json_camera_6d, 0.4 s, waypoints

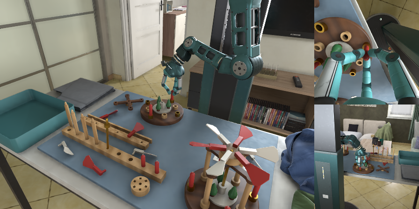R 77 -63 1025, -2 85 52, 100 -1 6, 9, tips 0 -14 151, 10 6 152, -11 6 152. Base. Camera 566, 1 -86 -52
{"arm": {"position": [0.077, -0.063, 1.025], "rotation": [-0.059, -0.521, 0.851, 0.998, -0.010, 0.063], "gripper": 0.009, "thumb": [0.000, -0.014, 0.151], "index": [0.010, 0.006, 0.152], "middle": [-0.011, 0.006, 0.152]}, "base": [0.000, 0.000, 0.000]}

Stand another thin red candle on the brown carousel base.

{"arm": {"position": [0.077, -0.064, 1.023], "rotation": [-0.059, -0.520, 0.852, 0.998, -0.012, 0.062], "gripper": 0.019, "thumb": [0.000, -0.020, 0.151], "index": [0.017, 0.011, 0.152], "middle": [-0.017, 0.010, 0.152]}, "base": [0.000, 0.000, 0.000]}
